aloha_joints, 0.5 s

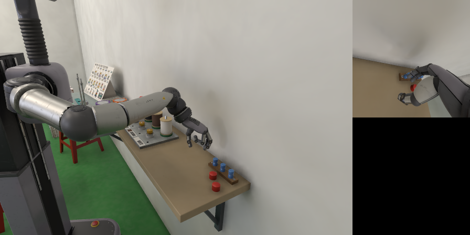R joints 82 44 97 88 -129 -75 67, 616 -168 79, 0 1 -100, 95 -32 0, 40, tips 13 13 104, 20 65 106, 6 65 105, -8 34 55. Torso joints 766. Base. Camera 491 -835 462, 7 92 -38, 100 -7 -1
[1.432, 0.766, 1.696, 1.542, -2.253, -1.308, 1.166, 0.49, 0.013, 0.013, 0.104, 0.020, 0.065, 0.106, 0.006, 0.065, 0.105, -0.008, 0.034, 0.055, 0.766, 0.000, 0.000, 0.000]

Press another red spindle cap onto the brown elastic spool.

[1.387, 0.749, 1.674, 1.233, -2.262, -1.163, 1.094, 0.49, 0.013, 0.013, 0.105, 0.021, 0.065, 0.106, 0.006, 0.065, 0.105, -0.008, 0.034, 0.055, 0.764, 0.000, 0.000, 0.000]
